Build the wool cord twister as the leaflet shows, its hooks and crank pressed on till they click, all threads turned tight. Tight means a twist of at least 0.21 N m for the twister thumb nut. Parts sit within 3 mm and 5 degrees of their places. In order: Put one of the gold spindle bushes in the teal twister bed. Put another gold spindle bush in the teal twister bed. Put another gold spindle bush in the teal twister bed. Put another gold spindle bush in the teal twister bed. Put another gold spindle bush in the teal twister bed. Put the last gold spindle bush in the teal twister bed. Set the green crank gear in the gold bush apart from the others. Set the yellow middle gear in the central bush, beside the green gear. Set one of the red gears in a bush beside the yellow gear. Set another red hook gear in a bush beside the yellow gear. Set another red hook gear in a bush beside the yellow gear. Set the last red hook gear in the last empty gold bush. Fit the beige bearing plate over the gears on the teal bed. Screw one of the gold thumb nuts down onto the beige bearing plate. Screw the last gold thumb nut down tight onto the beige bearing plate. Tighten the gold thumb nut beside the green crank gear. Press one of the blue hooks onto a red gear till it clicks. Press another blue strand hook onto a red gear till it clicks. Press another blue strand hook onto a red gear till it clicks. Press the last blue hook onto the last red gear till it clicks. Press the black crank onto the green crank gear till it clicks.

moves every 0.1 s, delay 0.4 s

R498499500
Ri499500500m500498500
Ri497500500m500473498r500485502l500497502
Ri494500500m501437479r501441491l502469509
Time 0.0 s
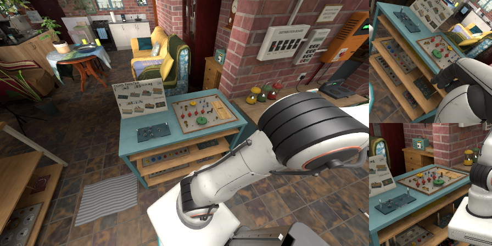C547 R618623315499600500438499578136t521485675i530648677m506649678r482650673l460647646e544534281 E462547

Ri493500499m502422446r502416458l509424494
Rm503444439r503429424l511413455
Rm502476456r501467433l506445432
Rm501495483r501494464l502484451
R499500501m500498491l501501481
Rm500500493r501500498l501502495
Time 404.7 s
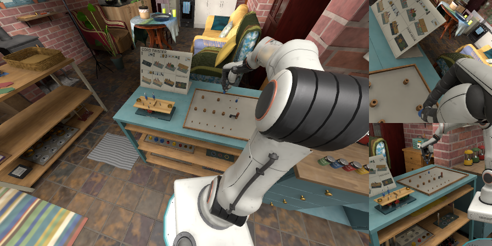C550 R557608412500600503460497592000t521557677i524576678m509564590r485560580l469559573e546526284 E494551

R447500497500486501500
R446500498500485501500
R445500498500485502500
R446500498500486502500
R447500498500486501500
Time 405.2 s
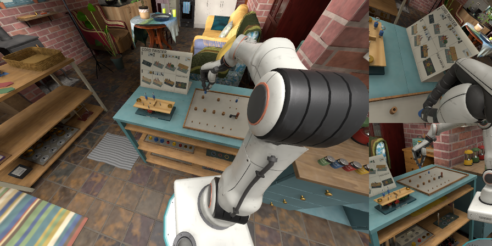C550 R528608411499600502437498578000t521557677i524576678m509564590r485560580l469559573e542526285 E494551

R446499499500486501500
R447500499500486502500
R446500498500486502500
R446500498500487502500
R446499498500487502500
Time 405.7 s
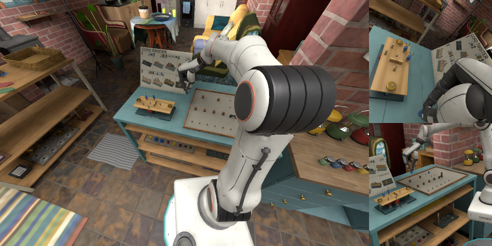C550 R498608411499600501419498558000t521557677i524576678m509564590r485560580l469559573e539528292 E494551

R446499498500487501500
R446500498500487501500
R446500498500488502500
R448500498501489502500
R449501498501489502500
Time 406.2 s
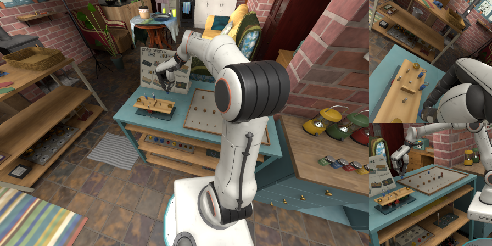C550 R472608410498600500408498538000t521557677i524576678m509564590r485560580l469559573e532532302 E494551

R452506498500490502500
R462517498500492501500
R476527499500494501500
R488528499501496502500
R497523500501498502500
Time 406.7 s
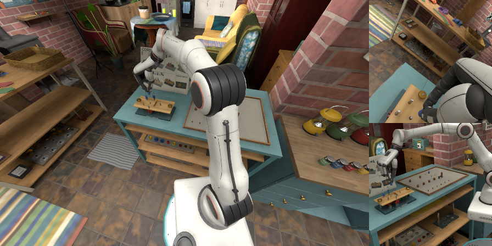C550 R443610409498600499402498517000t521557677i524576678m509564590r485560580l469559573e520540314 E494551

R501512499
hold
hold
hold
hold
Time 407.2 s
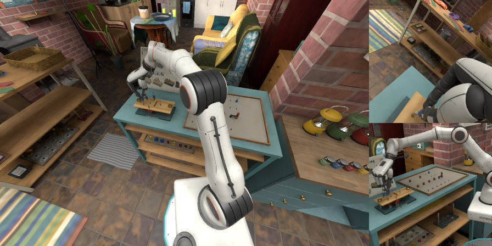C550 R436622409497600499401497510000t521557677i524576678m509564590r485560580l469559573e516545319 E494551

hold
R502499499
R503498499t503509497m500500499r500501499
hold
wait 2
R501500498500500501500
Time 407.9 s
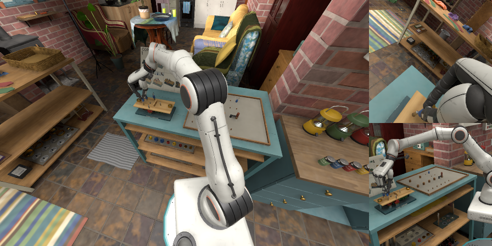C550 R436622409497600500401497511000t521557677i524576678m509564590r485560580l469559573e517544318 E494551

R500501496500500502500
R500501495501500503500
R500501495501500503500
R501501496500500503500
R501502498
R501501499
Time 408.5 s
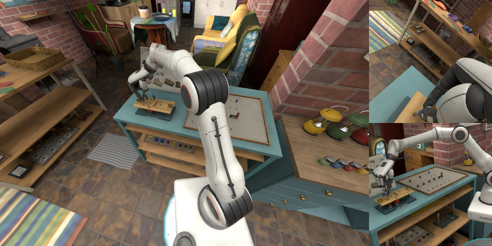C550 R436623408495600500401495511000t521557676i524576678m509564589r486561579l469559572e517543317 E494551

R501501499
R501501499
R501503499
R501503499
R501503499
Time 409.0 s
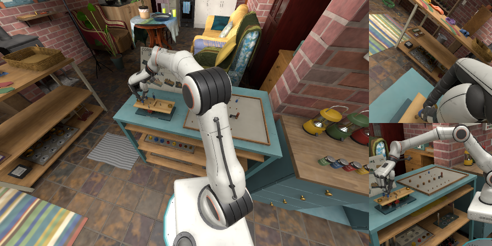C550 R436624407492600500401492511000t521557676i524576678m509564589r486561579l469559572e518543317 E494551

R501502499t503508498i500493498
hold
hold
hold
Rt503509497i502491497
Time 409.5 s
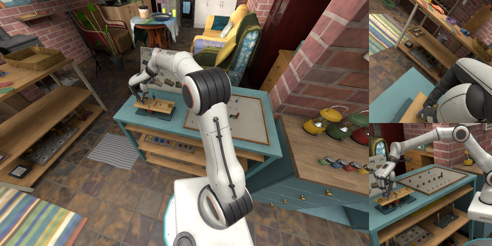C550 R436626407492600500401492511000t521557676i524576678m509564589r486561579l469559572e518543317 E494551

R501502499
R501504499
R501505499i501491497
R501506499
R501508499
R502509499
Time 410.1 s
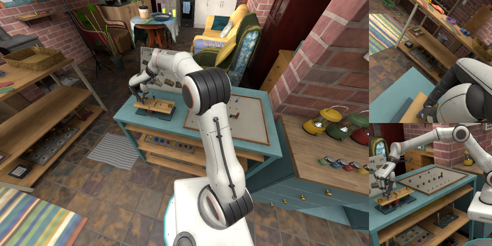C550 R435626407491600500401492511000t521557676i524576679m509564589r486561579l469559572e518543317 E494551

R502511499
R501512499
R501513499500500499500t501508498
R501515499
R501517499
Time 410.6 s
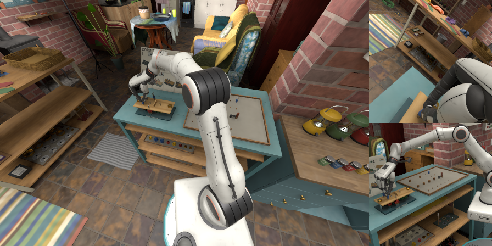C550 R435627407491600500401491511000t521557676i523576679m509564589r486561579l469559572e517543318 E494551

R501500500
hold
R500502499500500500500
R501501499
hold
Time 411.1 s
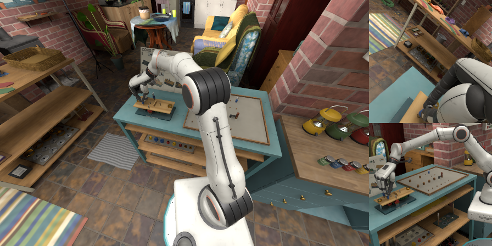C551 R433632403491600501401491510000t520557676i523576679m509564589r486561579l469559572e515548313 E494551

hold
hold
R501499499
hold
hold
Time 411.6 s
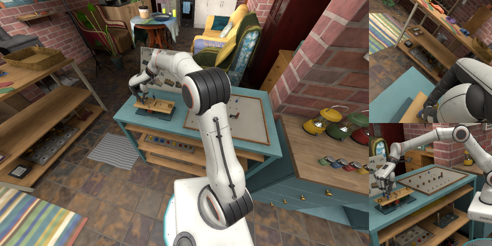C550 R435626407492600501401492511000t520557677i523576679m509564589r486561579l469559572e518543317 E494551

hold
R501499499
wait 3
Rt501506498i501494498
Rt500502499i500498499
Rt500499500i500501500
Rt500499500i500501500r501500500l499500500
Rt500498500i500502500
Rt500497500i499502500
Rt501493500i499507500m500500503r500499502l501500502
Rt501491500i499509500m500498507r499499505l502496504
Rt501494500i499507500m500496508r499498505l501498504
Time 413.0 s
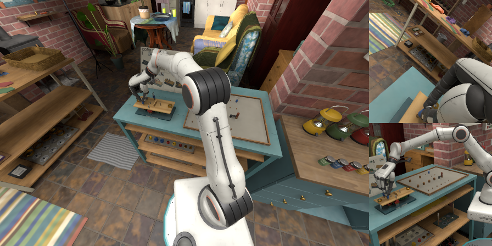C550 R435626407492600501401492511000t520555677i523577679m509564589r486561579l468559572e518543317 E494551

Rm500500507r499498509l501498507
Rm500501506r500499506l501499506
Rm499501505r500500505l501499505
Rr500500503
Rm500500503r500500503l500500503
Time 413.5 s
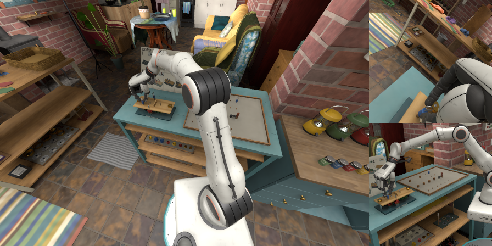C550 R435626407492600501401492511006t521547677i522586678m509561596r486559584l469556576e518543317 E494551

R502497498m500500503
R502491498r500499502
R502484499m500500502
R501481499l501500500
R501480499t500497500i499503500
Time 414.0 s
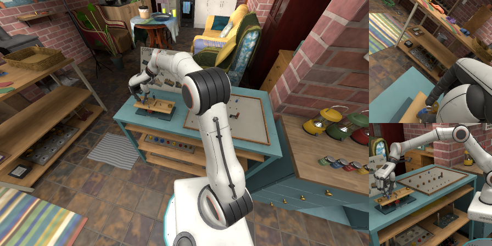C550 R435626407492600501401492511007t521546677i522586678m509562603r486558592l469555584e518543317 E494551

R502477499t500492500i499508500
R507477500500501500500t500489500i499511500
R518483502500503500500
R530491504500505500500
R543496505499508500500
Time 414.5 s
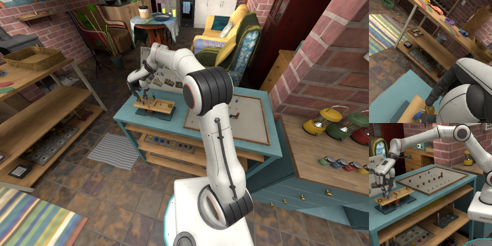C550 R436616407492600501401492511011t521544677i522589678m509562606r486557594l470555585e519541315 E494551

R550499506499509500500
R553499506500510499500
R553499506500511499500
R552499506500511499500
R553499506500512498500
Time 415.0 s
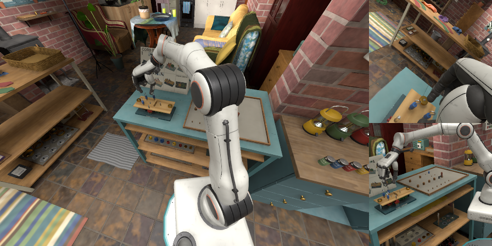C550 R451612409491600501403491521023t521535677i521597678m509562606r486557594l470555584e526536310 E494551

R554499507500513498500
R552499507499513499500
R553500507499513499500
R553499506500513498500
R553498506500513498500
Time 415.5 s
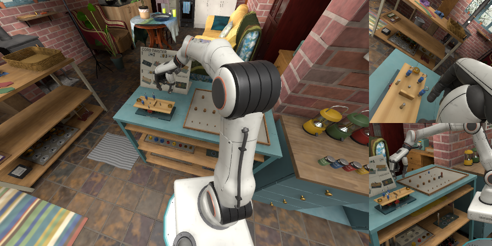C550 R482612414492600503410492544023t521535677i521597678m509562606r486557594l470555584e535531301 E494551

R552499506500513499500
R553500507500514498500
R552499506500514498500
R553498506500514498500
R553499507500514499500
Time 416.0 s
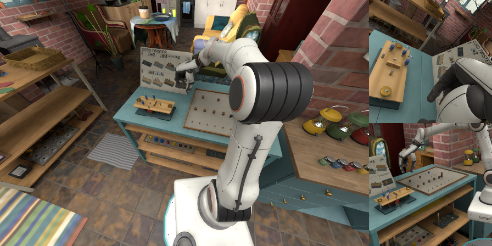C550 R508612417494600504423492563023t521535677i521597678m509562606r486557594l470555584e541529296 E494551

R552499507499514499500
R553500507499514498500
R552499507500514498500
R552499507500514499500
R552499507500513499500
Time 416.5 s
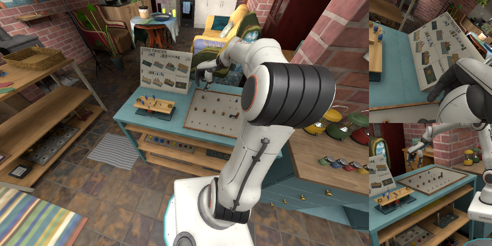C550 R540612422495600504444494583023t521535677i521597678m509562606r486557594l470555584e546529295 E494551

R552499507500513498500
R552499507500513498500
R552499507500512499500
R551503507500511499500
R550509507501512498500
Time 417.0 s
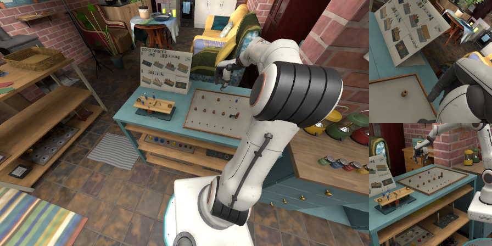C550 R566612426497600504465495593023t521535677i521597678m509562606r486557594l470555584e551531298 E494551

R544520506501511498500
R537531504500510499500
R524539503500509499500
R513541502501508499500
R505535501501505498500
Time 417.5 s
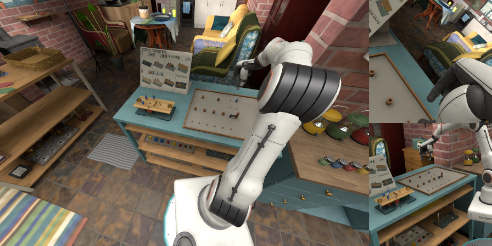C550 R594615430499600504487496599023t521535677i521597678m509562606r486557594l470555584e559535305 E494551

R501524500
R498511499
hold
hold
hold
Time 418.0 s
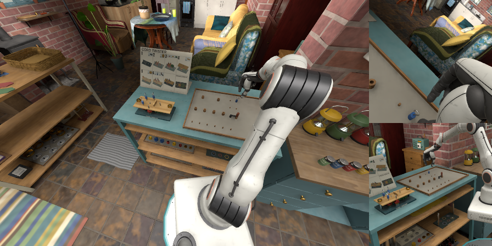C550 R604635431499600504501496600023t521535677i521597678m509562606r486557594l470555584e563538309 E494551

hold
hold
R498499499
hold
hold
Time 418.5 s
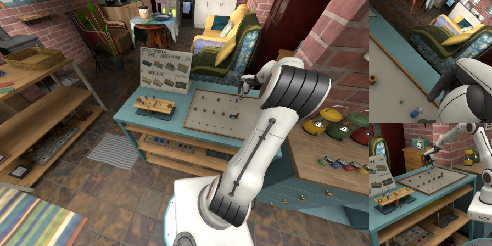C550 R604636431500600504500496600023t521535677i521597678m509562606r486557594l470555584e563538309 E494551

R499500499500501500500t500502500i500498500
R498504500500503500500t500506500i500493500
R497509501500506500500
R498514500500506500500t500505500i500493499
R499515499500504500500t500504500
R500513500t501500500
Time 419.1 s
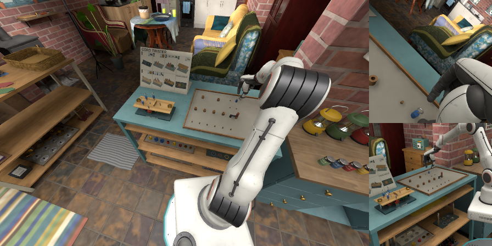C550 R603637431500600504503496600020t521537677i521595679m509562605r486557594l470555584e562538310 E494551

R500509500t501503499i501495499m500500498r500500498l500500499
R499504499t500502500i500499500m500499500r500499500l500500501
Rt500502500i500499500r499500500l501500500
Rt500505499i500497499m500500498r500501498l500501498
Rt500503500i500499500m499500500r500501500l501500500
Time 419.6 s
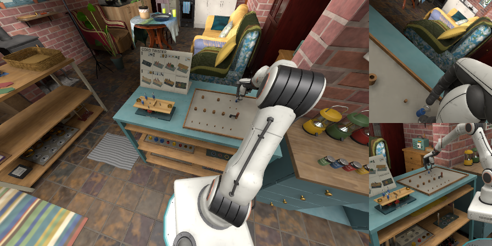C550 R603644432500600504509496600012t521542677i522589678m509562605r486557594l470555584e562539312 E494551

Rt499503501i500498501r500500501l500500501
Rt500502501m500500502
Rt500504500i500497500
Rt500506500i501494500
hold
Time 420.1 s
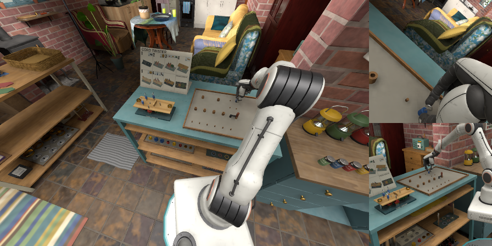C550 R603645432501600504509496600005t522547676i522585677m509562604r486557592l470556584e562539312 E494551

Rt500504500i501495500
Rt500505500i501494500
Rt500505500i500495500
Rt500503500
Rt500504498i500496498m500500499r500500499l501500499
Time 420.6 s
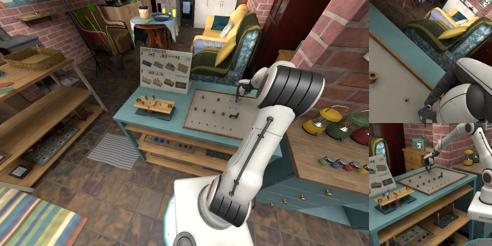C550 R603645432501600504509496600000t521553677i523580678m509562605r486557594l470556585e562539312 E494551

Rt500507497i501492497m500500496r500500496l501500496
Rt501509496i502491496m500499495
Rt501509497m500500495r500500496l501501496
Rm500500495r500500496l501501496
Rm500500496r500501496
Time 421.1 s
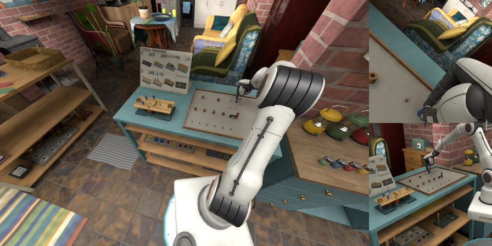C550 R603645432501600504509496600000t521556677i523576679m509562605r486557593l470556585e562539312 E494551

Rm500500496r500501496l500501497
R500497499m500500496r500501496l500501497
R500488499
R499476499m500500496r500501496l500501497
R496463498500496500500
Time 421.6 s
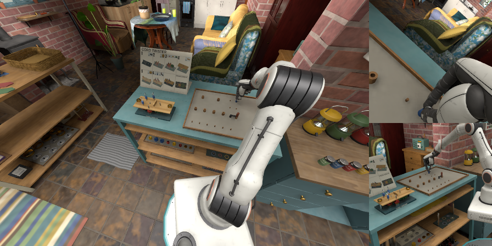C550 R603645432501600504509496600000t521556676i524576678m509562597r486557586l470557578e562539312 E494551

R492455498500491500500t502509498m500501496l500501497
R486451496500489500500r499502498l500501498
R478453495500488500500
R469459493499487500500
R461467492499487501500
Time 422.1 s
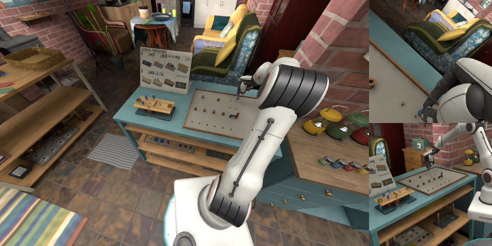C550 R601631432501600504502496600000t521556676i524576678m509562591r486558581l469559574e560537307 E494551

R455476491499487501500
R450484489499486501500
R447492489499485501500
R446496489500484501500
R447499489499484501500
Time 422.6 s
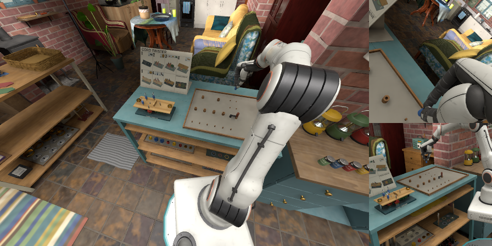C550 R584611428500600505479496598000t521557677i524576678m509563590r485560580l469559572e554532300 E494551

R448499489499484501500
R447500489499484502500
R447500489500484502500
R448500489500483501500
R447500489499483501500
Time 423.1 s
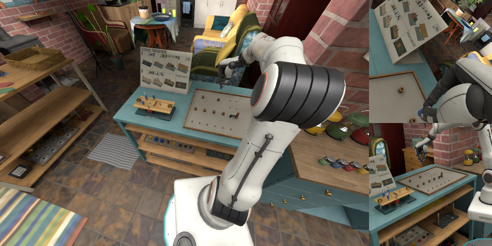C550 R558608423500600504455496589000t521557677i524576678m509563590r485560580l469559572e548529295 E494551

R448500489499484501500
R447500489499484501500
R447500489499484502500
R447500489500483502500
R449500489500484501500
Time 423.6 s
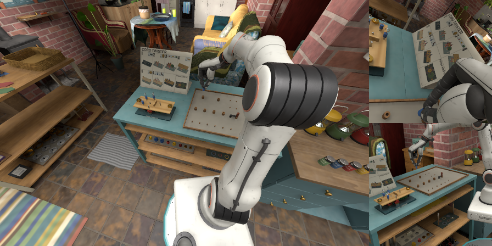C550 R526609417499600503427497569000t521557677i524576678m509563590r485560580l469559572e543529295 E494551

R448499489500484501500
R448499489500485501500
R448500489499485501500
R449499490499486502500
R449499490500486502500
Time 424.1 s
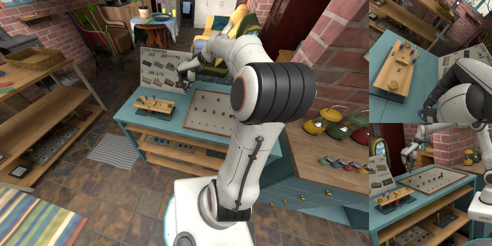C550 R500609412498600502411497546000t521557677i524576678m509563590r485560580l469559572e538530298 E494551

R447499489500486501500t503509497i501492498m500501499r500501499
R449500489500487501500
R450502489500488501500
R453506490500489502500
R464517492500490502500
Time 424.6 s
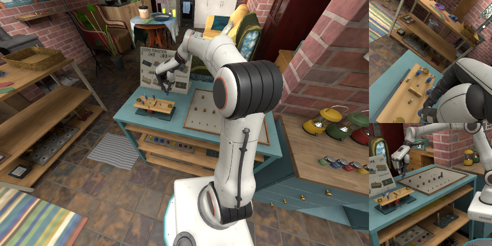C550 R469609406498600501402497517000t521557677i524576678m509563589r485560580l469559572e530533306 E494551

R478526495500492501500
R489527497
R498522498500499502500
R502512499
Rt502507498i501492497
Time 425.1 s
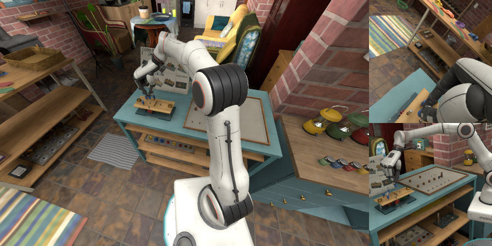C550 R447616402498600500400498497000t522557676i524576679m509564589r486561579l469559572e522539314 E494551

hold
Rt501505498i500494498m500500501r500501500
R501499499t501504499i500497499m500499503r500500502l501499502
Rm500499505r500499504l501498503
R502499499m500499505r500498504l501498504
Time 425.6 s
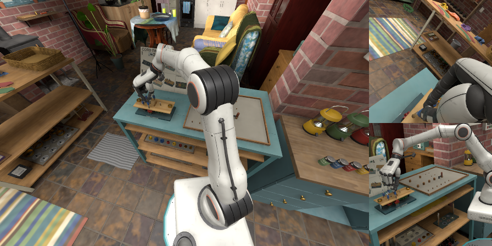C550 R446622401496600499400496496000t522557677i524576678m509564589r486561579l469559572e521540315 E494551

R503499499r500499503
hold
hold
Rt501504499i501495499m500500501r500500501l501500501
hold
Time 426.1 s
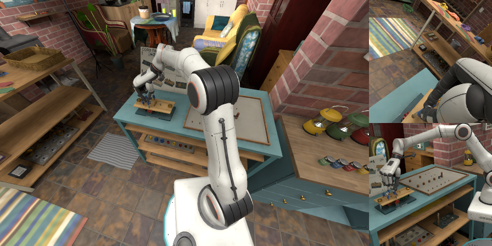C550 R446622401496600500400496496000t522556677i523577679m509563594r486559584l469557576e521540314 E494551

R501499498
R501500497500500501500
R501501496500500503500
R501501497501500503500
R501501497501500502500
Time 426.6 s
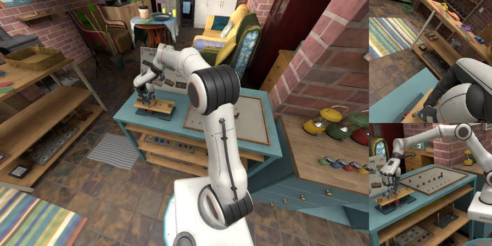C550 R446622401496600500400496496000t522556677i523576679m509563595r486559585l470557577e521540314 E494551

hold
R501501499
hold
R501502499
R501503499
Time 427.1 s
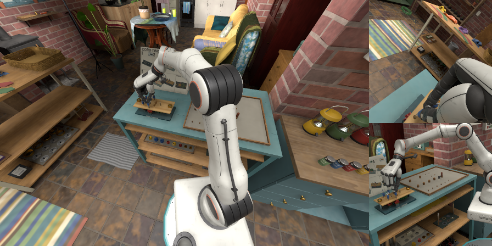C550 R446624400492600500400492496000t522556677i523576679m509563595r486559585l470557577e522539313 E494551

R501503499
R501503499
R502502499
hold
R501500499
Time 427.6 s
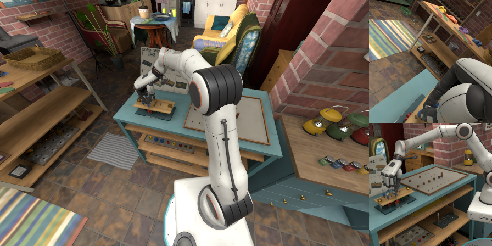C550 R446625400492600500400492496000t522556677i523576679m509563595r486559585l470557577e522539314 E494551

Rt501506498i501495498r500500499
Ri501494498m500500499r500500498l500501499
R501501499t501508497i501492497m500500497r499501497l500501497
R501502499t501508497m500500496r499501496
R501504499t501509497i501491497m500501496l500501497
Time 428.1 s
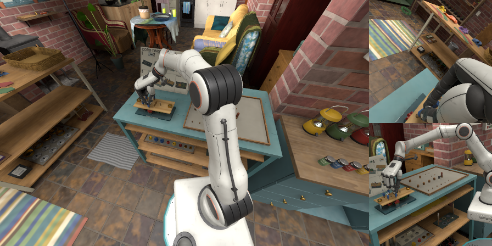C550 R446626400492600500400492496000t522556677i523576679m509563595r486559585l470557577e522539314 E494551

R501505499m500501497r500501497
R502507499
R502508499
R501509499
R501511499
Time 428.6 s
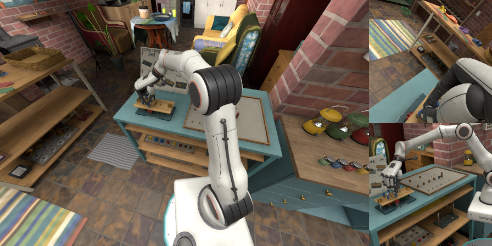C550 R446626400492600500400492496000t522557676i523576678m509564591r485560581l469559573e522540314 E494551

R501512500
R501514500
R502515499
R501500500
hold
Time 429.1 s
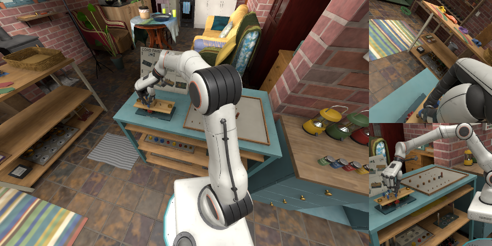C551 R443632396492600501400492495000t521557676i523576678m509564590r486561580l469559573e520544310 E494551

hold
hold
hold
hold
R501499499
hold
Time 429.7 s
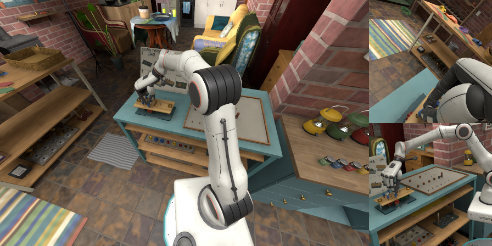C550 R446626400492600500400492496000t521557676i523576678m509564590r486561580l469559573e522540314 E494551

hold
hold
R501499499
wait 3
Rt500507498i501494498m500500499
Rt500502499i500498499
Rt500499500i500501500m500500501
Rt500499500i500501500m500500501
Rt501498500i500502500
Rt500498500i499502500
Rt500494500i499507500m500499502r500499502l500499502
Rt500491500i499509500m500498507r500498506l501498505
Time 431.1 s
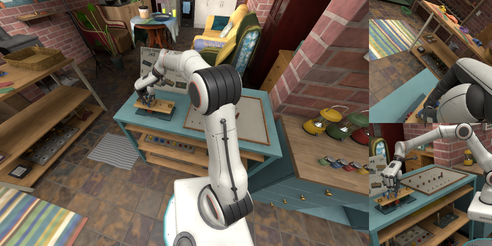C550 R446626400492600500400492496000t521555676i523577678m509564590r486561580l469559573e522540314 E494551

Rt500494500i499507500m500500506r501498505l500498504
Rm499501506r500498509l502497505
Rm499501505l502497505
Rr500499506
R502497498m500500503r500500503
R502491498m500500503r500500502l500501502
